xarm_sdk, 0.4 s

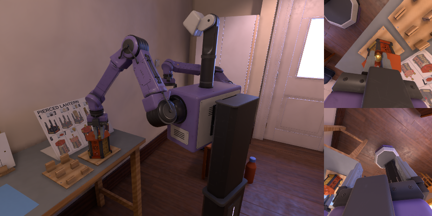R 488 -160 267, 0 0 -100, -48 -88 0, 94. L 431 375 144, 0 0 -100, 58 82 0, 20. Base. Camera -436 672 607, 72 -61 -33, -64 -77 1
right.set_servo_cartesian([488.2, -160.2, 266.6, -180.0, 0.0, -28.8])
right.set_gripper_position(850)
left.set_servo_cartesian([431.5, 375.4, 143.8, 180.0, -0.1, 144.8])
left.set_gripper_position(183)
base.move(0.0, 0.0, 0.0)

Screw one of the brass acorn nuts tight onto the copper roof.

right.set_servo_cartesian([488.0, -159.3, 266.8, -180.0, 0.0, -28.7])
left.set_servo_cartesian([431.6, 375.4, 143.7, 179.7, 0.1, 86.5])
left.set_gripper_position(2)
base.move(0.1, 0.0, 0.0)
